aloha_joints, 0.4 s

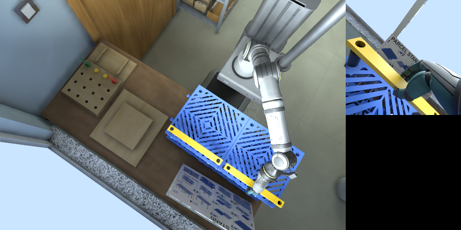R joints -16 42 31 61 -51 55 58, 590 293 290, 3 4 -100, 100 -3 3, 23, tips 12 22 104, 18 57 105, 3 57 105. Torso joints 573. Base. Camera 707 -32 1264, -18 -13 -98, -56 83 -1
[-0.282, 0.732, 0.537, 1.070, -0.888, 0.963, 1.006, 0.28, 0.012, 0.022, 0.104, 0.018, 0.057, 0.105, 0.003, 0.057, 0.105, 0.573, 0.000, 0.000, 0.000]

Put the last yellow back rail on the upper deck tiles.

[-0.286, 0.735, 0.532, 1.075, -0.894, 0.958, 1.012, 0.09, 0.014, 0.036, 0.100, 0.018, 0.047, 0.102, 0.004, 0.053, 0.103, 0.573, 0.000, 0.000, 0.000]
